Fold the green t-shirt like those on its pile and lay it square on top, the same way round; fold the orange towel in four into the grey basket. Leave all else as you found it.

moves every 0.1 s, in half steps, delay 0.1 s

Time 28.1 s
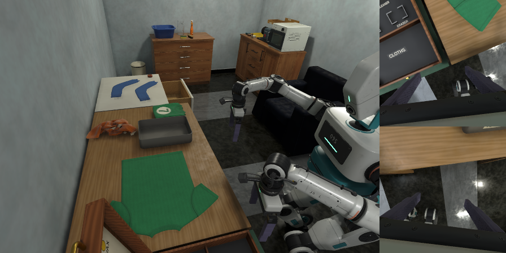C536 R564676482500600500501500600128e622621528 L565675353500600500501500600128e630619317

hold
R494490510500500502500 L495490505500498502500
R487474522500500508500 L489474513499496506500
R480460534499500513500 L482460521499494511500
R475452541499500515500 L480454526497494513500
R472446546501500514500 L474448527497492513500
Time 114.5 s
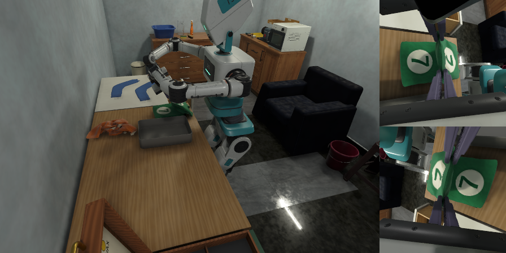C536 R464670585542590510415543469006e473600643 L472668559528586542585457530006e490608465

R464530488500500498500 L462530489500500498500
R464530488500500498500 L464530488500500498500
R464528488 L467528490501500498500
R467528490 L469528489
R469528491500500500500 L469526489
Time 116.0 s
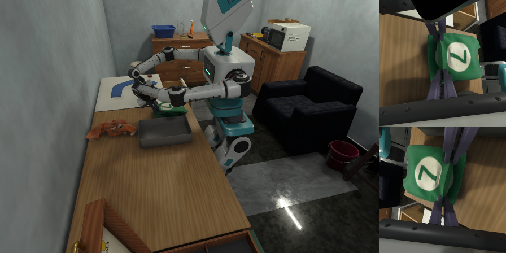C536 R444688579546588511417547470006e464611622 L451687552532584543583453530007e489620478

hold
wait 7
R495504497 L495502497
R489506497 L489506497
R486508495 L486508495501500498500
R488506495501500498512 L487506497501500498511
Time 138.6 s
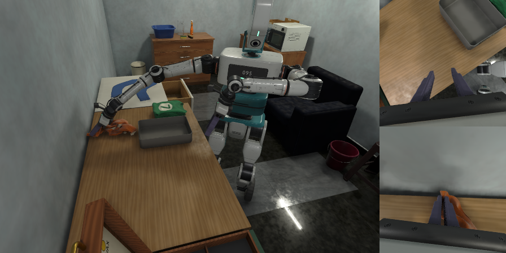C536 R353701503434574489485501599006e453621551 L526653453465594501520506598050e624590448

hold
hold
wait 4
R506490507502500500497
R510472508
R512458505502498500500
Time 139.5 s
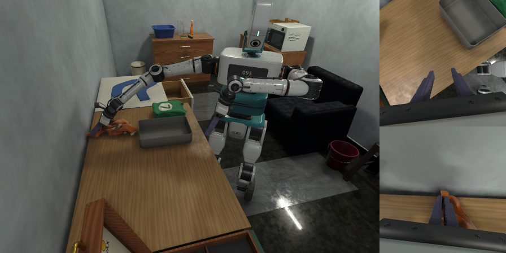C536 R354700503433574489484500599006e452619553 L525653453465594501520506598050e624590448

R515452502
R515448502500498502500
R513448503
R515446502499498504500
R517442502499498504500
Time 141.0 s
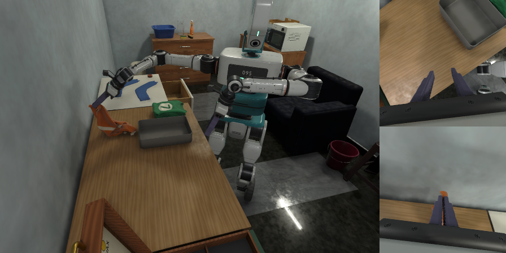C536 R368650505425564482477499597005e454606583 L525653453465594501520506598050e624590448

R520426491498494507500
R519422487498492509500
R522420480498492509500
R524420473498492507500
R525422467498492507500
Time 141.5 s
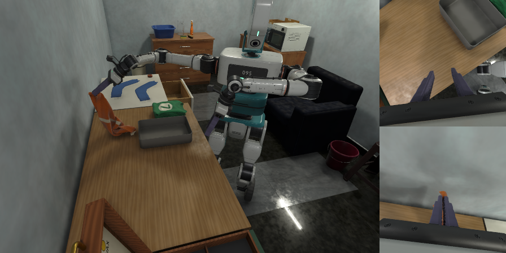C536 R374629503422558477471500596004e455605586 L525653453465594501520506598050e624590448

R524426465498492507500
R524434463498492507500
R525442461498492507500
R526452456498494507500
R528462454499494504500
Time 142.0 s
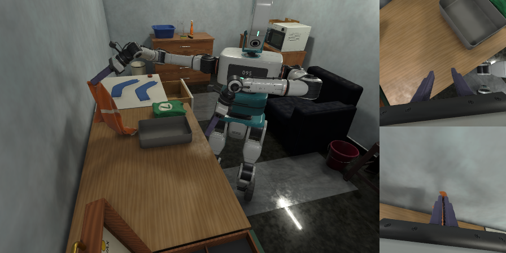C536 R381610493421553470464500593004e453604580 L525653453465594501520506598050e624590448

R530466447e491488457 Le500502500
R531468441500496500500
R531470435500496502500
R533478432500494500500
R532480430498494500500
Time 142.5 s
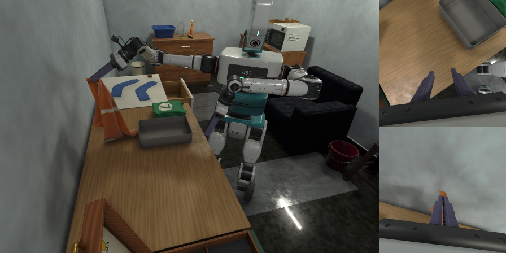C536 R389600477421551466460499592004e451601566 L525653453465594501520506598050e624590448

R532482430
R533486432500496500500
R534490436
R531492441500496500500
R531494443500498500500
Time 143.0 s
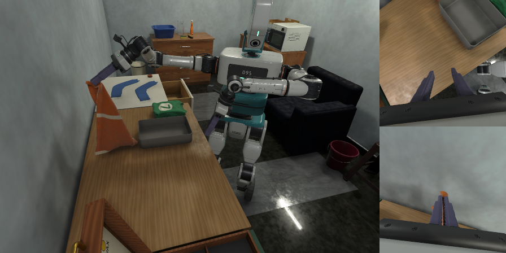C536 R398596459423551463457499590004e452598549 L525653453465594501520506598050e624590448

R532496445e514480447
R530498447501500498500
R529496452
R530498454
R528498456
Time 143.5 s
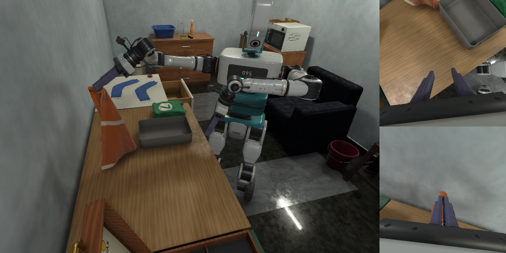C536 R406595444423553463456499590004e456594535 L525653453465594501520506598050e624591448

R526500456
R525500459501498498500
R524500463
R515498478
hold
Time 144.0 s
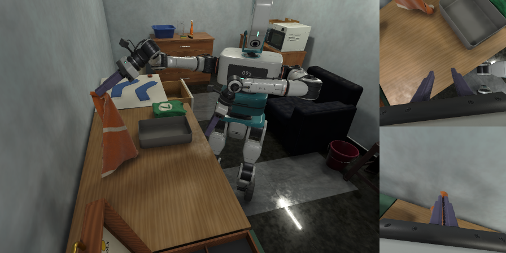C536 R413595432424554463456499590004e461592524 L525653453465594501520506598050e624591448

hold
hold
hold
hold
hold
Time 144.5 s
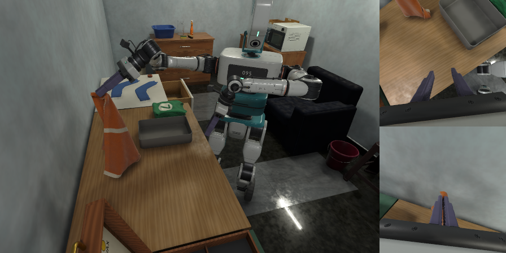C536 R414595431424554463456499590004e461592523 L525653453465594501520506598050e624591448

hold
hold
hold
hold
hold
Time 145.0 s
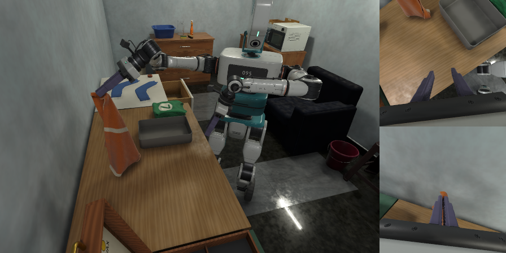C536 R414595431424554463456499590004e461592523 L525653453465594501520506598050e624591448

hold
hold
hold
hold
hold
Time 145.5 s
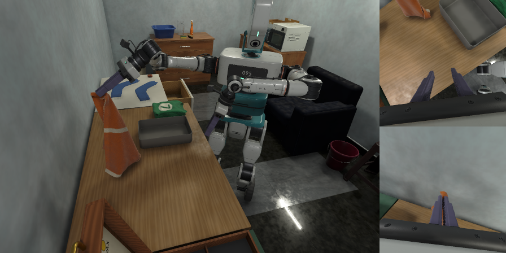C536 R414595431424554463456499590004e461592523 L525653453465594501520506598050e624591448

hold
hold
hold
hold
hold
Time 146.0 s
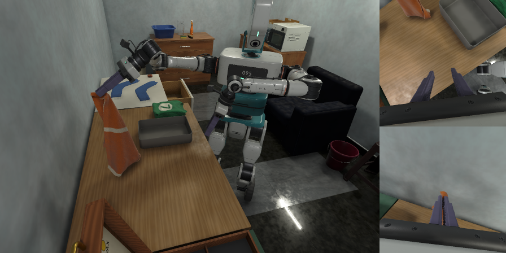C536 R414595431424554463456499590004e461592523 L525653453465594501520506598050e624591448

hold
hold
hold
hold
hold
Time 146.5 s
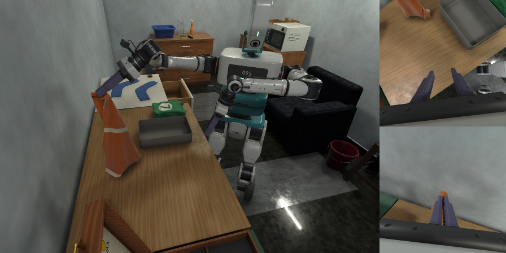C536 R414595431424554463456499590004e461592523 L525653453465594501520506598050e624591448

hold
hold
hold
hold
hold
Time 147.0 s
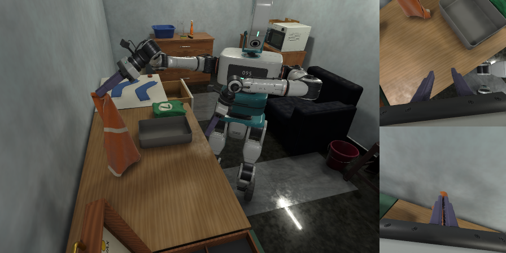C536 R414595431424554463456499590004e461592523 L525653453465594501520506598050e624591448

hold
hold
hold
hold
hold
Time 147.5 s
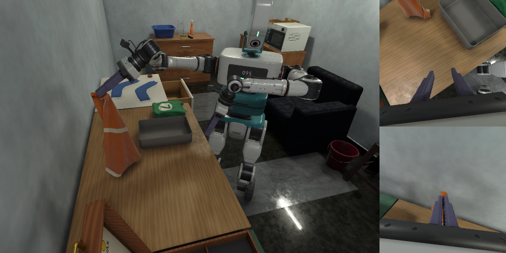C536 R414595431424554463456499590004e461592523 L525653453465594501520506598050e624591448

hold
hold
hold
hold
hold
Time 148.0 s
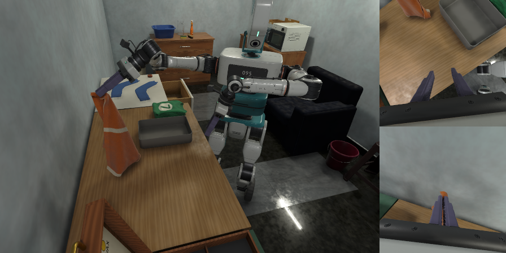C536 R414595431424554463456499590004e461592523 L525653453465594501520506598050e624591448

hold
L518496491499494506500
L539490482499488513500
L552486477500484516500
L557486474500482516500e593496494
L561486473498482519500
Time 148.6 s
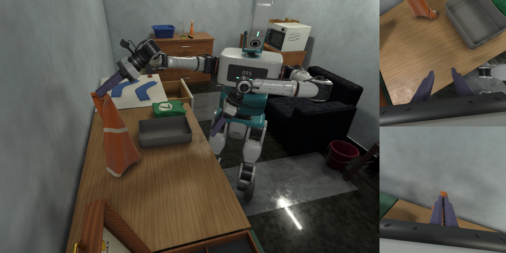C536 R414595431424554463456499590004e461592523 L533652450458591498511508599050e636591446

L565484470499480521500
L569486469499478521500
L570484468499478521500
L572482468499478523500
L572482466499478523500e605518540
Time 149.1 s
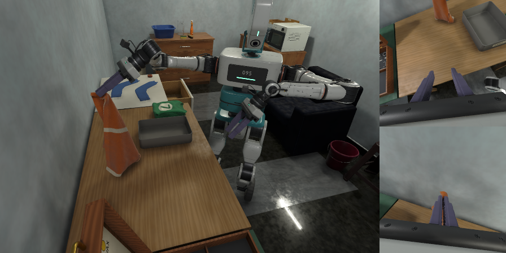C536 R414595431424554463456499590004e461592523 L551647442442580486490510599050e665594448

L572484466499478521500
L570484468497478521500
L570484468499478521500
L567484469499480521500
L561486471498480519500
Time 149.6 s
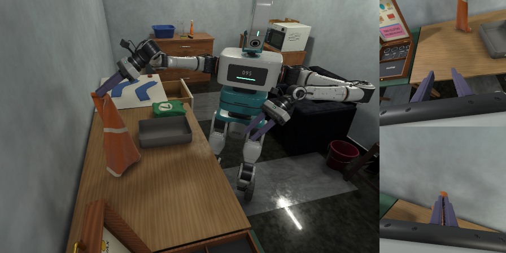C536 R414595431424554463456499590004e461592523 L571642432431566471467506594050e692600462

L557488474498482517500
L552488477498484517500
L545490481499486515500
L526494487
hold
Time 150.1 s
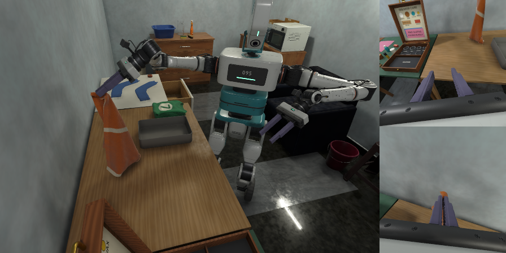C536 R414595431424554463456499590004e461592523 L586639425426553459451500587050e707605478

hold
hold
hold
hold
R499500502
R497500505500502500500 L502500500500498500500 B500500502
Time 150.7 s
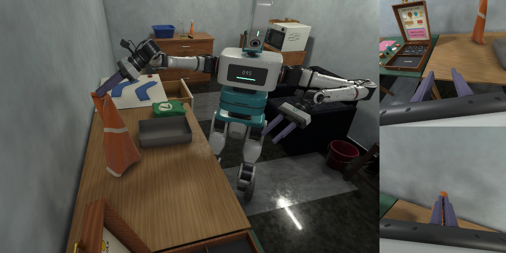C536 R414595431424554463456499590004e461592523 L587639425426553458451500587050e707605478

R498500507 L504500501 B500500504
R498500507 L506500501 B500500506
R494498510 L506500501 B501500507
R491500515500502500500 L506498499500498500500 B501500509
R488500519 L506500499 B501500510
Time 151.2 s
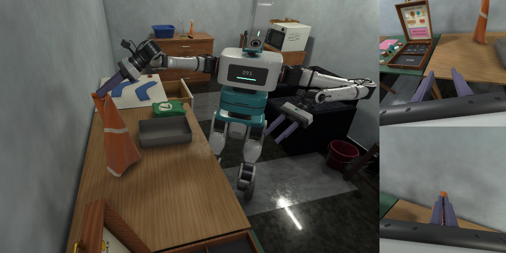C536 R415595430424554463455499589004e461592522 L590639425427553456449500586050e709605481

R485500524500504500500 L506500501 B501500512
R482498527500504500500 L507500502500498500500 B501500513
R480500530500504500500 L506500501 B501500514
R476500535500506500500 L506500499 B501500516
R475500539500506500500 L506500501 B501500517
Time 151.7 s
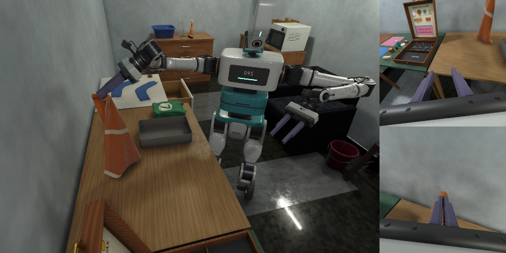C536 R416595428425554462454499589004e460593520 L597639424430553452443500582050e713605488

R475500541502506500500 L506500501500498500500 B501500518
R472498544502506500500 L504500501 B501500519
R468498547500508500500 L504500501 B501500521
R467500549500508500500e484500537 L504500501 B501500521
R466500554500508500500 B502500522
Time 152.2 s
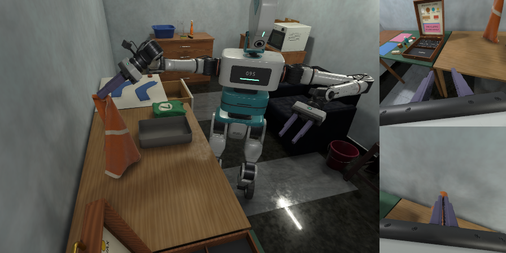C536 R417595427425554462454499589004e458595518 L608639425434553446437500577050e718605498

R464500556500508500500 L502500500500498500500 B502500523
R462500557500510500500 L504500499 B502500523
R461500559500510500500 B501500523
R461500561500510500500 B501500524
R460500561500510500500 L500500502 B502500524
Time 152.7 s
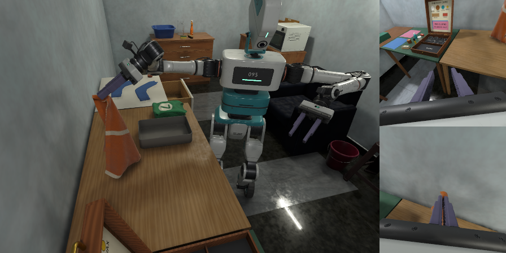C536 R417595426425554461454499589004e456596516 L620639426440553440430500571050e722605509

R460500561502510500500 B502500524
R458500562502510500500 B502500524
R458498564500510500500 B501500524
R460498563500510500500 B501500523
R460500561500510500500 B501500523
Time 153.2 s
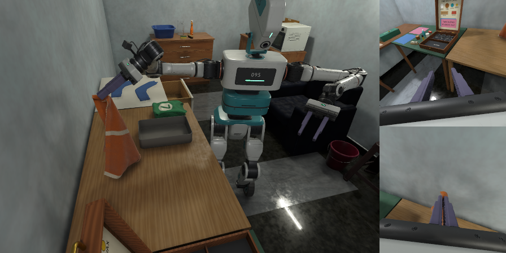C536 R417595426425554462454499589004e455599514 L631639429446553435423500564050e725605521

R459500560500508500500 B502500522
R461500559500508500500 L500500498 B502500522
R463500559500510500500 L498500499 B502500521
R462500557500510500500 B501500520
R464500554500508500500 L496500499 B501500519
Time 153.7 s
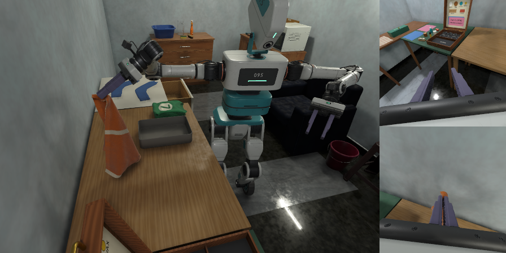C536 R416595427425554462454499589004e455602513 L641639432451553431418500557050e727605532

R466500554500508500500 L496500499500502500500 B501500518
R467500549500508500500 L498500499 B501500517
R470500546502508500500 L498500499 B501500516
R472500544502506500500 L495500497 B501500514
R473500542500506500500 L495500497500502500500 B501500513
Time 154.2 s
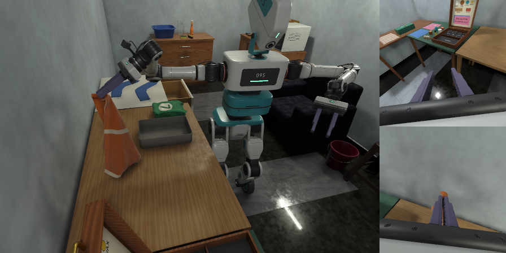C536 R415595429425554463455499589004e455604513 L648639435456553428415500552050e728605540

R475500539500506500500 L495500497 B501500511
R480498534500506500500 L495500497 B501500510
R480500530 L495500497 B500500508
R483500525500504500500 L495500497500502500500 B500500507
R485500522500504500500 L496500499 B500500505
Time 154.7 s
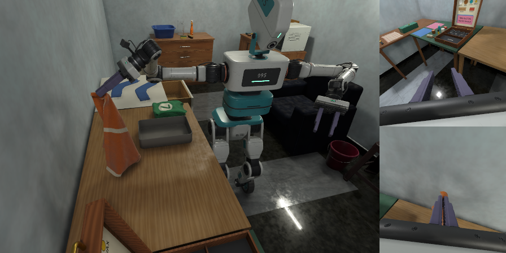C536 R414595431424554463456499590004e455605514 L652639436458553426413500550050e728605543

R490500517 L495500497 B501500504
R491500515500502500500 L495500495500502500500
R501500498500500500500 L495500495
R511500487500498500500 L495500497e499494494
R506500492e500502492 L496500499e501492494 B501500500
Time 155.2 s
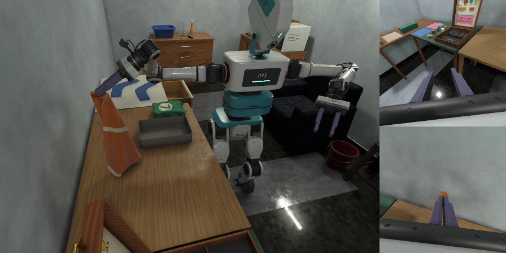C536 R413595433424554464457499590004e456606514 L651639436458553427413500550050e728605543

R500500502e500506500 B503500500
R498500507e499504504 B504500500
R498500509e500502508 B504500500
R499498511e500502508 L500500500 B504500500
R499498511e500504508 B505500500
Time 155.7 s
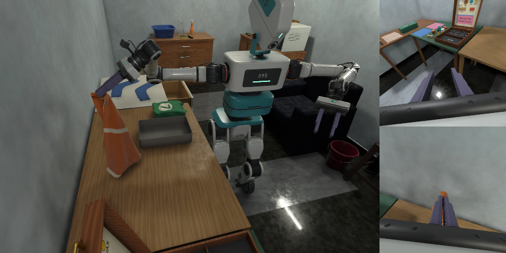C536 R413595431424554464456499590004e456606513 L651639434458553427413500550050e729604541

R497500511e500506508 B506500500
R497500513 B507500500
R498500517 B508500500
R496500517 B509500500
R496500517 B509500500
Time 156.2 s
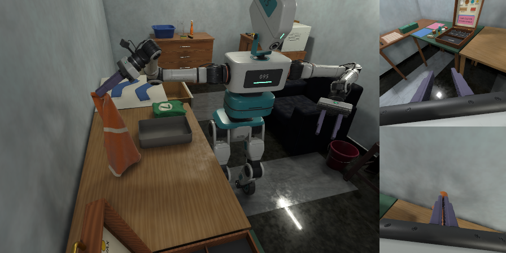C536 R413595432424554464456499590004e456608512 L652639431458553427413500550050e729604537

R497500519 B510500500
R495498522 B511500500
R495498522 B511500500
R496500524 B511500500
R494500526 B512500500
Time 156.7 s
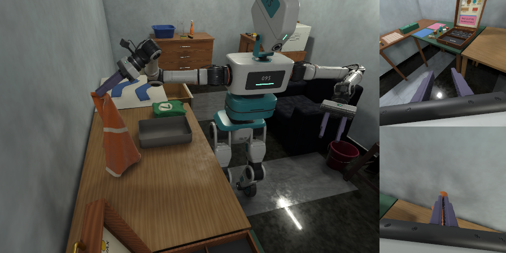C536 R413595432424554464456499590004e457609511 L653639425458553427413500550050e730604532

R494500526 B513500500
R496500526 B514500500
R494500526 B514500500
R493500529 B514500500
R493500531 B515500500
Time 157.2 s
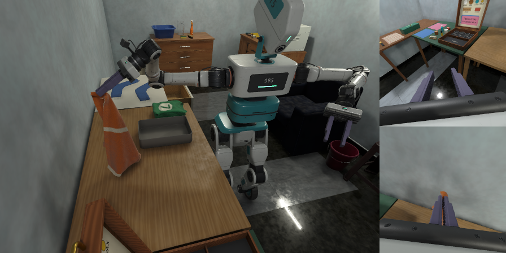C536 R413595432424554464456499590004e459611510 L654639418458553427413500550050e732604525

R495500530e502514518 B515500500
R495500530e503516514 B516500500
R494500532e503512520 B516500501
R492500533e503510522 B516500500
R494500532 B516500500
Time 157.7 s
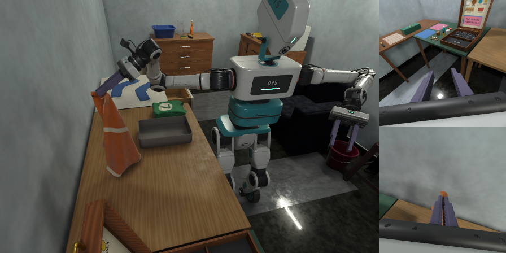C536 R413595432424554463456499590004e462614507 L656639410458553427413500550050e734604516

R492498533 B517500500
R492500535 B517500500
R494500534 B517500500
R494500534 B517500500
R492500535 B517500500
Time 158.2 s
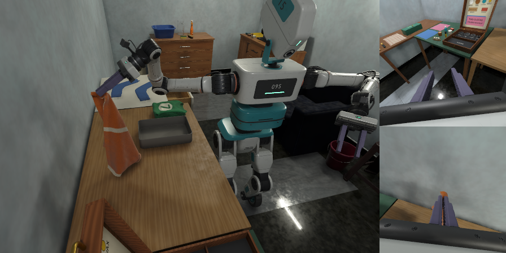C536 R413595432424554464456499590004e465617504 L658639401458553427413500550050e736604507

R492500533 B517500500
R492500533 B517500500
R494498534 B517500500
R494500534 B517500500
R494500532e506514509 B517500500
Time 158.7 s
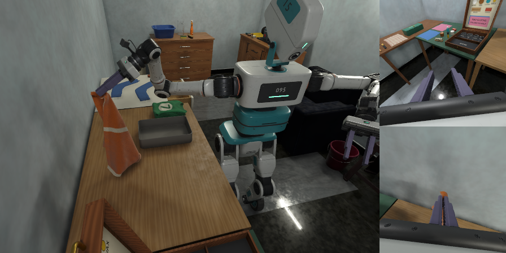C536 R413595433424554464456499590004e469620500 L660639391458553427413500550050e737604498

R492500533 B517500500
R492500533 B516500500
R494500534 B516500500
R494500532 B516500500
R493498531 B516500500
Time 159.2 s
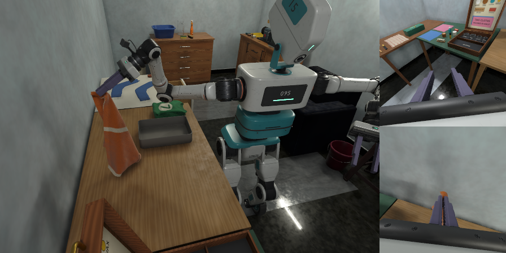C536 R413595433424554464456499590004e472623495 L662639382458553427413500550050e739604489

R493500531 B515500500
R493500531 B515500500
R493500531 B515500500
R495500528 B514500500
R494498526 B513500501
